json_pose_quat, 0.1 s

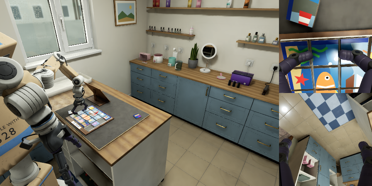R 439 -133 1249, 27 11 -96, -39 92 0, 126, tips 0 -74 146, 0 74 147. L -17 596 873, -17 11 -98, 52 85 0, 44, tips 0 31 131, 0 -30 132. Base. Camera 703 -439 1675, -18 86 -47, 98 20 0
{"right": {"position": [0.439, -0.133, 1.249], "rotation": [0.144, -0.198, 0.969, 0.029], "gripper": 0.126, "thumb": [0.000, -0.074, 0.146], "index": [0.000, 0.074, 0.147]}, "left": {"position": [-0.017, 0.596, 0.873], "rotation": [0.098, -0.268, -0.958, -0.029], "gripper": 0.044, "thumb": [0.000, 0.031, 0.131], "index": [0.000, -0.030, 0.132]}, "base": [0.000, 0.000, 0.000]}

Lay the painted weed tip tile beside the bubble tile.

{"right": {"rotation": [0.143, -0.198, 0.969, 0.029]}, "left": {"gripper": 0.050, "thumb": [0.000, 0.034, 0.131], "index": [0.000, -0.033, 0.132]}}
